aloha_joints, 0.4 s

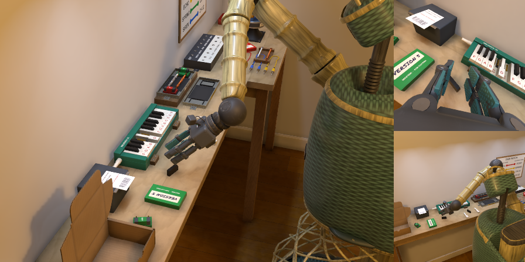R joints 128 11 66 128 59 66 113, 603 167 81, 73 20 -65, 27 -96 0, 35. Torso joints 472. Camera 240 1367 973, 20 -82 -54, -97 -25 3
[2.240, 0.197, 1.153, 2.237, 1.033, 1.160, 1.977, 0.32, 0.472]

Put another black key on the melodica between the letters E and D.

[2.222, 0.374, 1.099, 2.260, 0.945, 0.732, 1.547, 0.32, 0.472]
